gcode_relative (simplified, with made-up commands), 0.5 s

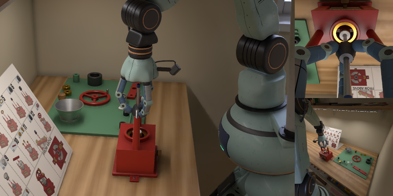R 339 253 167, -1 -1 -100, 51 86 -1, 27, tips 0 -18 146, 19 12 146, -20 13 146. Base. Camera 312 1267 692, 0 -90 -44, -100 -3 4

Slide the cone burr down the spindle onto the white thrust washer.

G91 G1 X0.1 Y0.2 Z-8.9 A0.0 B0.0 C0.0 S12.4
M100 (thumb) 0.0 -5.3 2.7
M100 (index) 7.0 3.7 4.3
M100 (middle) -7.7 3.7 4.0
